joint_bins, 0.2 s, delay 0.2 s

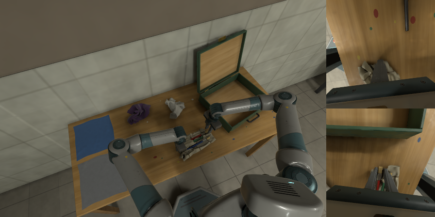R joints 82 44 -103 112 77 -75 -24, 537 -221 44, 0 1 -100, -100 -8 0, 24. L joints 80 20 -107 109 74 -74 3, 496 33 14, 0 0 -100, 100 0 0, 0. Torso joints 738. Base. Camera 139 231 1168, 52 -16 -84, -36 -93 -4

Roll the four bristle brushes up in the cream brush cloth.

125 127 127 126 126 130 128 48 128 128 128 128 128 128 128 0 128 128 128 128
